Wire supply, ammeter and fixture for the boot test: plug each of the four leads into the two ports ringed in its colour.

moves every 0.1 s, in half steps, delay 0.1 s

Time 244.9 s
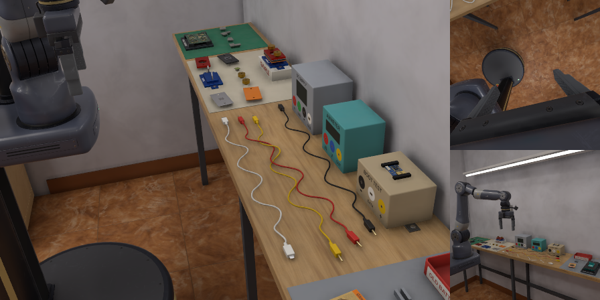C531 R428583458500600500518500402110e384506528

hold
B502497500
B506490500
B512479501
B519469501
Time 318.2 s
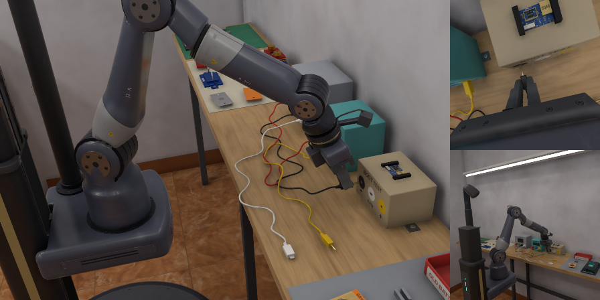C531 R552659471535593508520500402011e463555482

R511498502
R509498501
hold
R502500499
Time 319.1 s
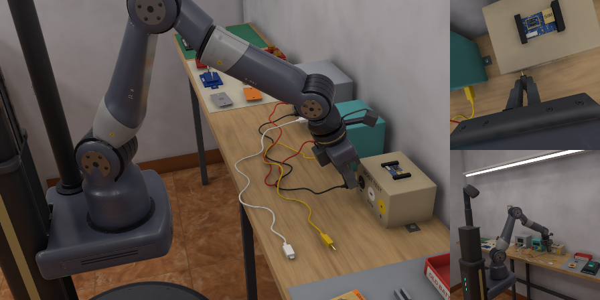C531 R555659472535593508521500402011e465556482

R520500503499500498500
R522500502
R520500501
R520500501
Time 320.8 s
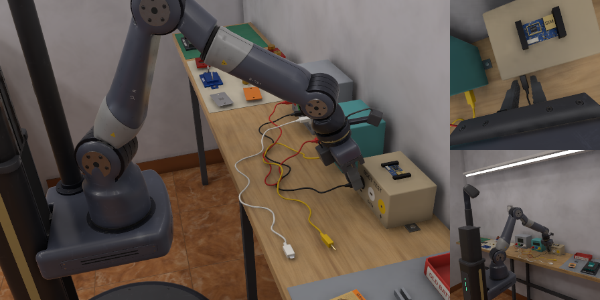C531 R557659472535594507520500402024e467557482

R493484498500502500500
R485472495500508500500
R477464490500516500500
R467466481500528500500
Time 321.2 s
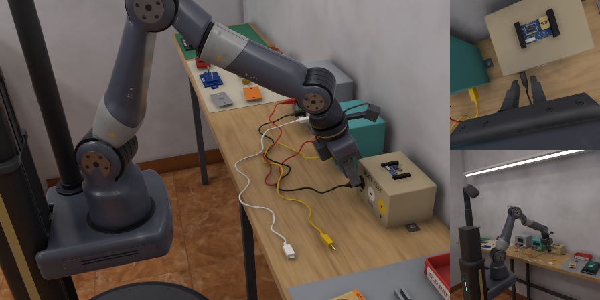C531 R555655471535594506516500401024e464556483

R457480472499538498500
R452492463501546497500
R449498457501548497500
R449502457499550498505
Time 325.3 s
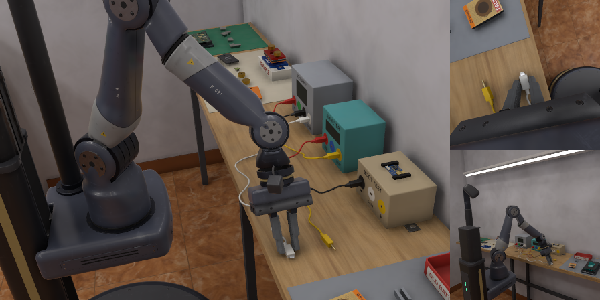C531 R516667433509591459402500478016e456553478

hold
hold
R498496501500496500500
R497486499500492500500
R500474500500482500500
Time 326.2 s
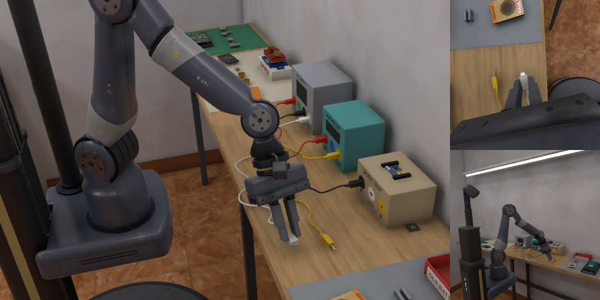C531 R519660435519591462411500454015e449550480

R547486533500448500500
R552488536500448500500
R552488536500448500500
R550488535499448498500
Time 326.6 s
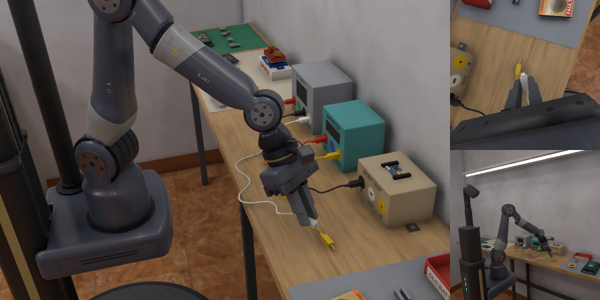C531 R529657443532590472435500424015e449550481

R550488535499446498500
R550488535500446500500
R549488533500446500500
R545490534500448500500
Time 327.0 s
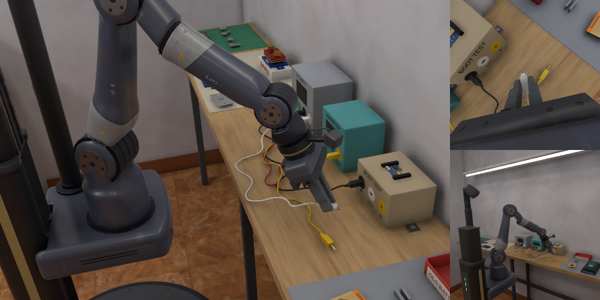C531 R540655450541590487469500405015e451550481

R541494536499450498500
R534500538499452498500
R521510539500458500500
R513512534500466500500
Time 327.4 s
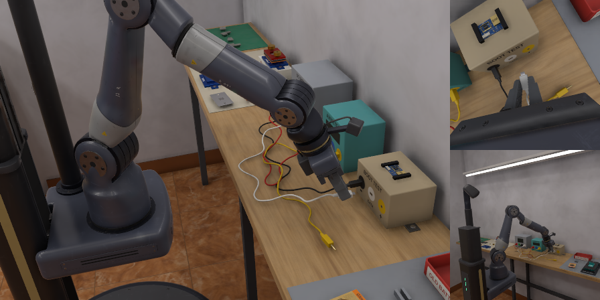C531 R548654458543590502505500400015e456552479

R507510525500476500500
R503504514500486500500
R500502504
R498500501
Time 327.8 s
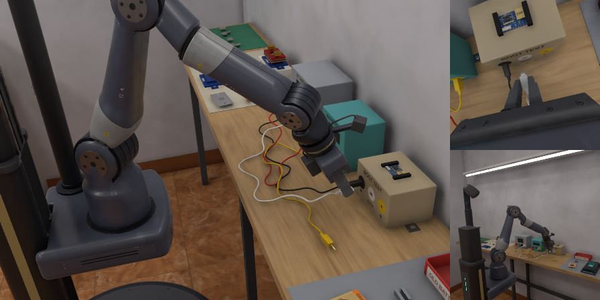C531 R550656463542590509521500402015e459554479

hold
hold
R504502499
R509504496
R518506495
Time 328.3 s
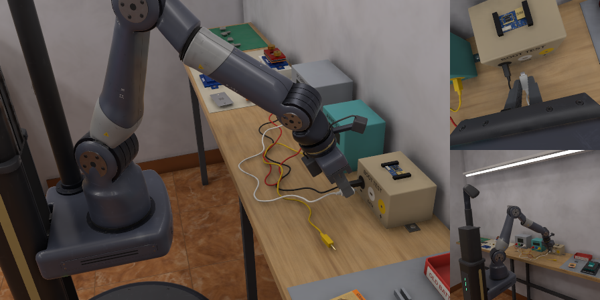C531 R550657463542590509521500402015e460554479

R521506494
R521506494
R521508494
R520504497
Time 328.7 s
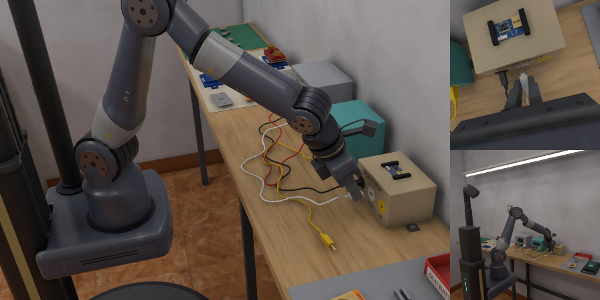C531 R555658461542590509521500402015e464556478

R517502500
R514500503
R514500503
R514500503
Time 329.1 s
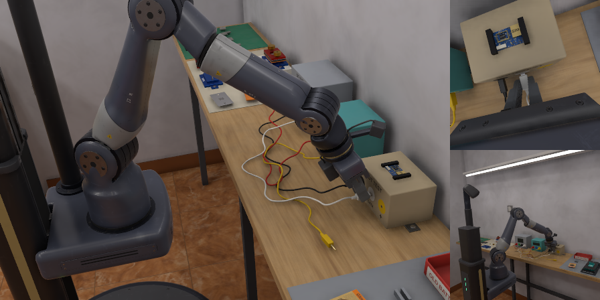C531 R558659461542590509520500402015e467558477

R516500502
hold
hold
hold
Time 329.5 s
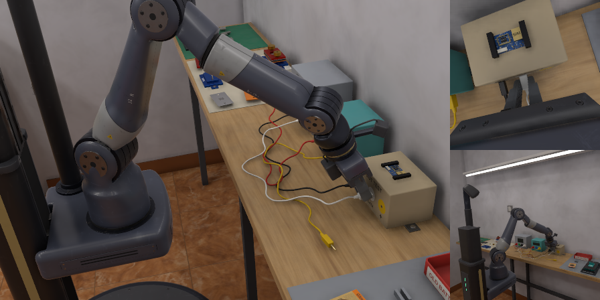C531 R559659461541591509521500402015e468558477

R511500502500500496500
R514500503
R519500504
R521500505
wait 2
R509500501
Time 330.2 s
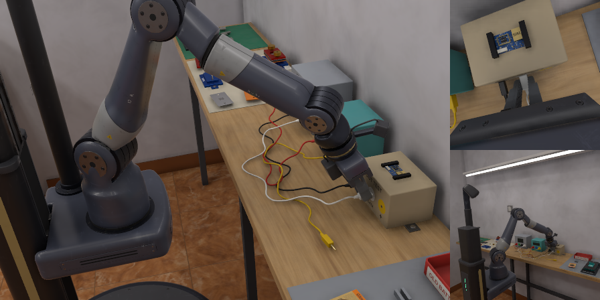C531 R559659461541591509521500402015e468558477

R497500499500502496500
R496500500
R496500500500500500500
hold
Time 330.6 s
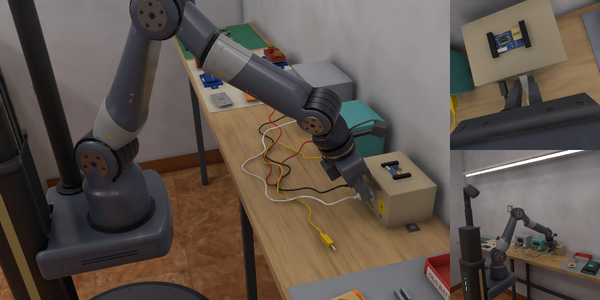C531 R559659461542590509520500402015e467558477

hold
R496500500500500500513
hold
hold
R500498500
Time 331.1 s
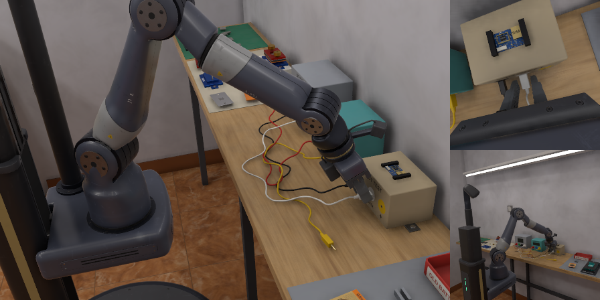C531 R559659461542590509520500402028e467558477

hold
R496490500500502500500
R490480497500504500500
R483466494500512500503
R477462490500520500500
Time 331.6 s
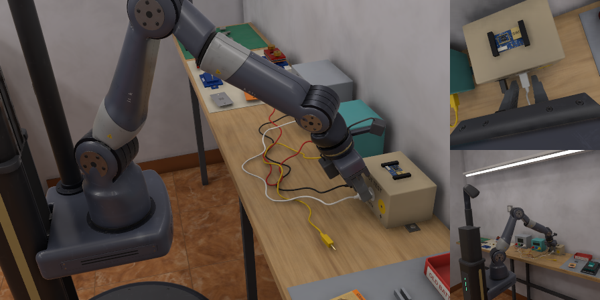C531 R558657461542590508519500402028e466557478

R473472485500532500500
R471486479500542500500
R469494475500548500500
R468500474500550500500
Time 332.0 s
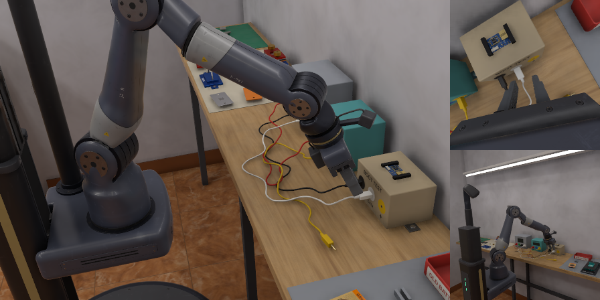C531 R552651458543590498496500400031e458553480

R468502474500550500500
R467502474500552500500
R468502474500552500500
R468502474501552502500
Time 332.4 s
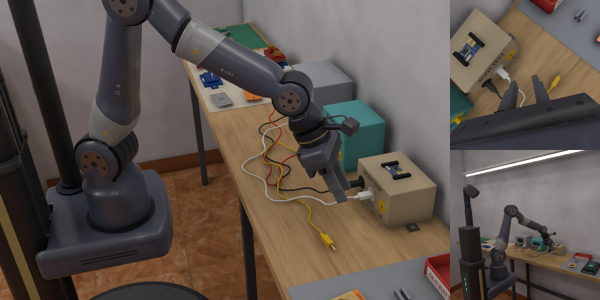C531 R546652452539590482460500408031e455551482

R468502474502552499500
R468502472502552499500
R472506472500550500500
R477512473500548500500
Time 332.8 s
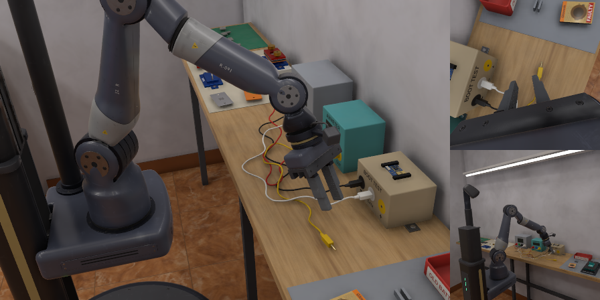C531 R539652446530591470428500430031e454551483

R486520473500542500500
R494526472500536500500
R498526479500526500500
R499518487500516500500
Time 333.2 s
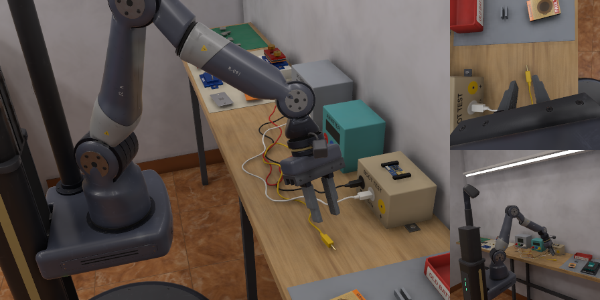C531 R536656440519590462410500456031e458553481

R500508494
R501502497500502500500
hold
hold
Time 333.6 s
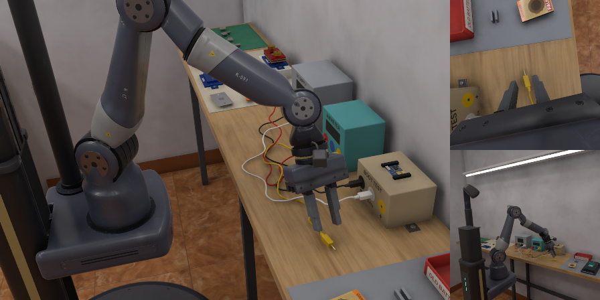C531 R536659438516591461407500463031e461554480

R498508501500500500500
R498516501500502500500
R500522500500504500500
R499526498500504500500
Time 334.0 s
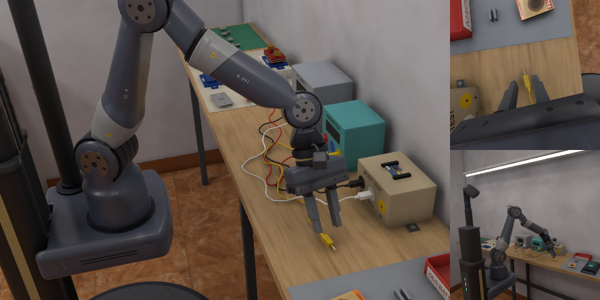C531 R536661439516591460407500464031e462555480

R497526499
R497520499
R498516501
R500510500
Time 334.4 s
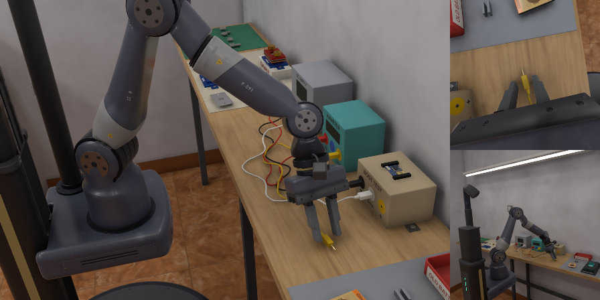C531 R536666438515591460406500465031e466557479

R500504500
hold
R498500501
hold
R500500500500500500469
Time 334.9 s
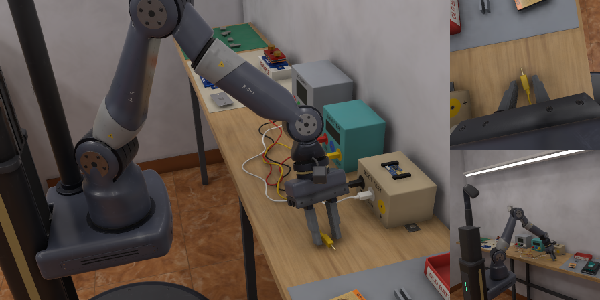C531 R536668438515591460406500465031e467557479

hold
hold
hold
hold
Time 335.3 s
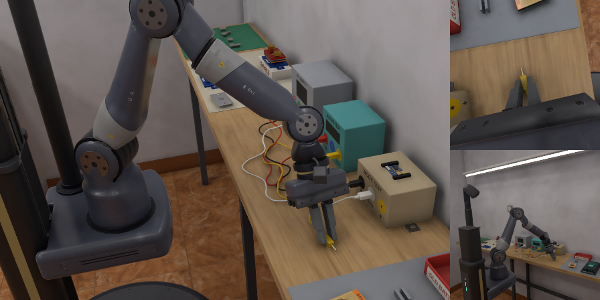C531 R536668438515591460406500465011e467557479

hold
R498496501
R497488499500494500500
R496480500500488500500
R498468501500478500500
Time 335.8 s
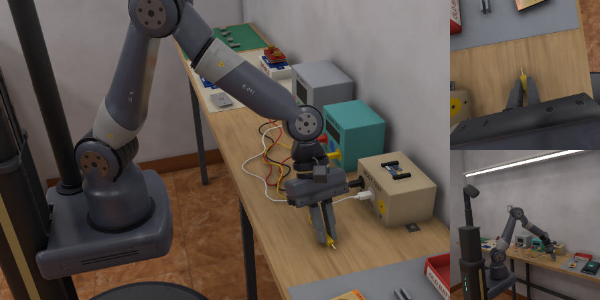C531 R536667438515591460407500464011e466557479

R501462504500466500500
R510466509500456500500
R518478513500452500500
R523486515500450500500
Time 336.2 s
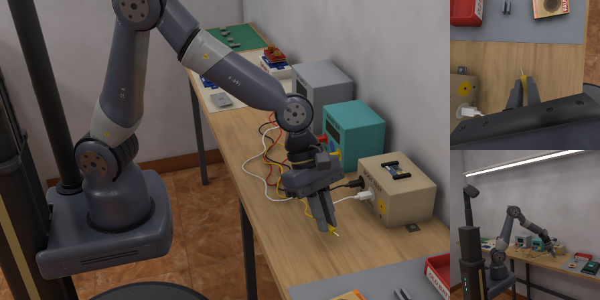C531 R537660439524591465418500443011e459554480

R524486517499448498500
R524486517499448498500
R524488517500448500500
R525488516500446500500
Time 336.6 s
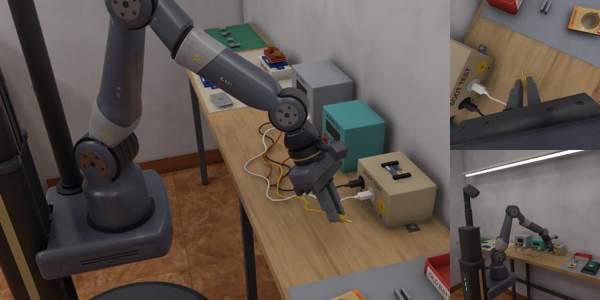C531 R542657443536590477445500416011e457553479

R525488516500446500500
R524488517499446498500
R522492519499448498500
R521500520500450500500
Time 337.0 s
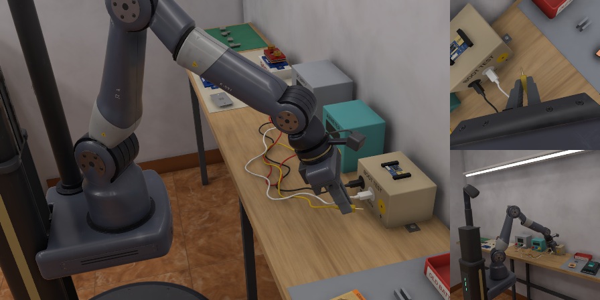C531 R547655447543590493482500402011e458553477

R521508520500452500500
R515512518500464500500
R509510514499476498500
R503506507
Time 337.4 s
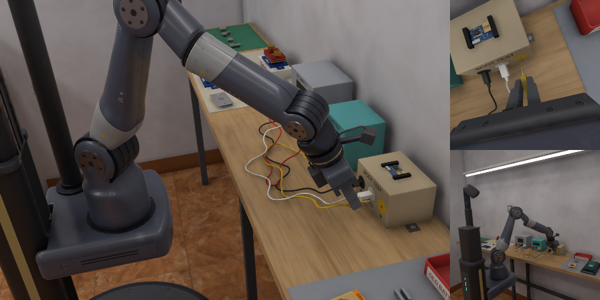C531 R552656451543590507515501401011e462556474

R501500502500496500500
hold
hold
R501502497
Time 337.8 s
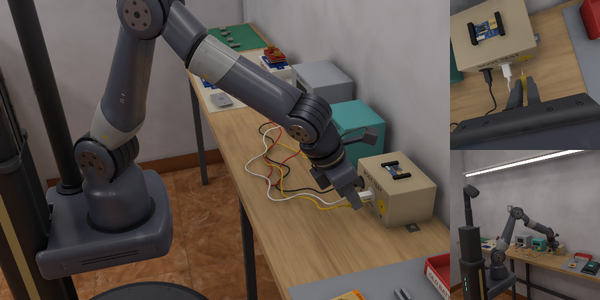C531 R552657452542590509521501402011e463556474

R507506495
R512508491
R515510490
R516508492
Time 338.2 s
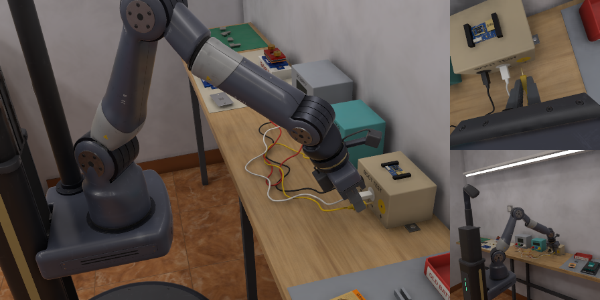C531 R554658451542590509521501402011e464557473

R516506496
R515502499
R513500501
R510500503
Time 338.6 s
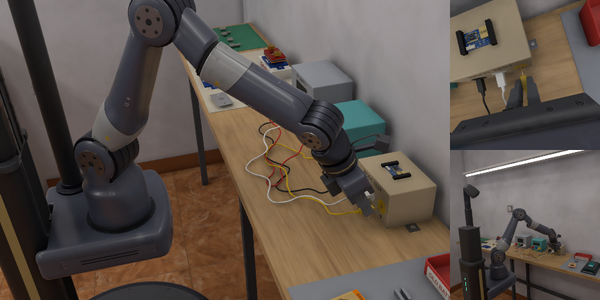C531 R558659450542590509521501402011e468559472

R509498501
hold
hold
hold
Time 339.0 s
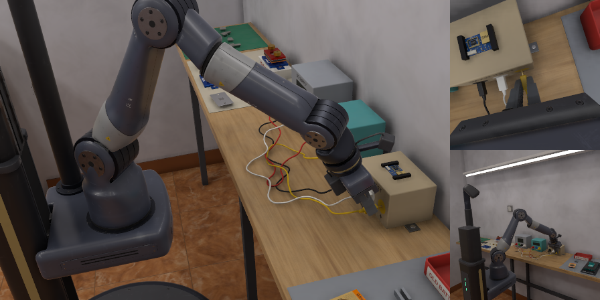C531 R559659450542590510521501402011e469560472

R506498500
R511498502
R517500504
R521500505
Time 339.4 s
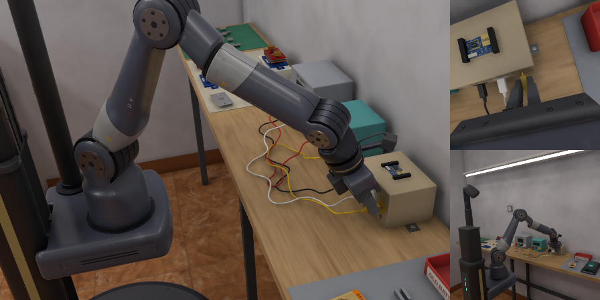C531 R560659450542590509521501402011e469560472

R523500504499500496500
R520500503
hold
hold
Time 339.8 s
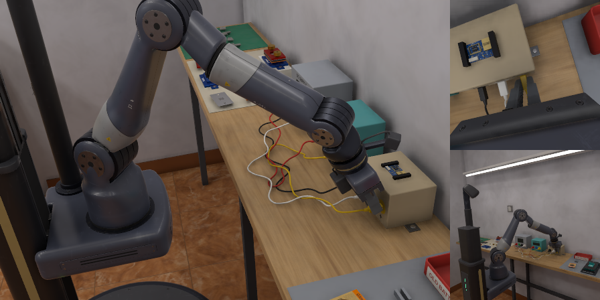C531 R561659451541591509521500402011e471561472

R506500500
R497500499499502498500
R496500500
R496500500
hold
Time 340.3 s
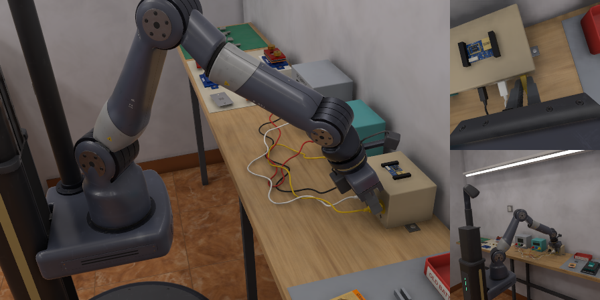C531 R561659451542590508520499402011e470561472

hold
R497500499500500500513
hold
hold
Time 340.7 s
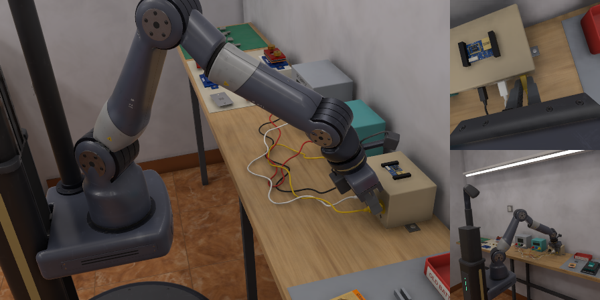C531 R561660450542590508520500402016e470561472

R498498501
R496492500
R493482498
R484466498500500500505
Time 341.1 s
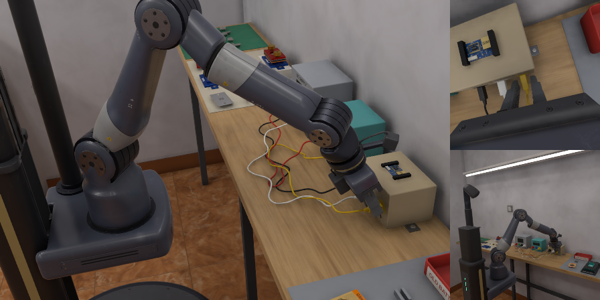C531 R561659450542590508520500402024e470560472

R473448496
R459436492500500500516
R444430489
R437428488500500500517
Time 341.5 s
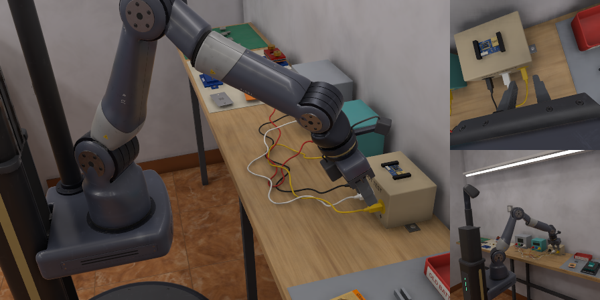C531 R556649449542590508520500402038e462556474

R437432488
R447444490501500502510
R461460493
R479478495
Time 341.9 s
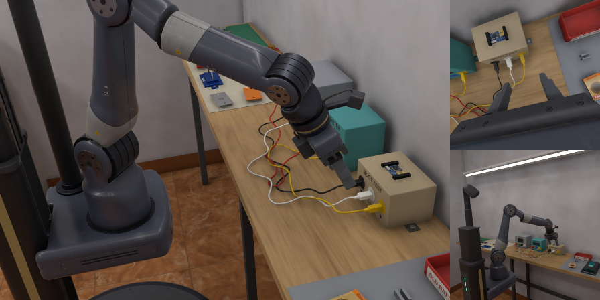C531 R543635447542590508520500402060e448550478

hold
hold
hold
R500498500
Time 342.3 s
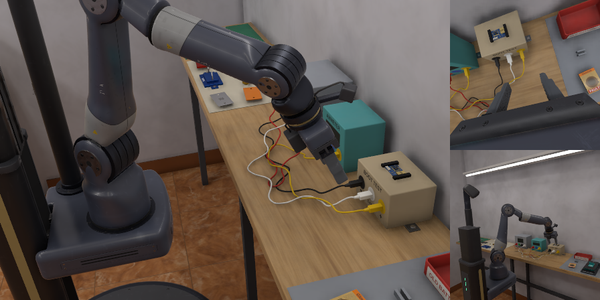C531 R540632446542591509520500402060e446549479

hold
hold
hold
hold
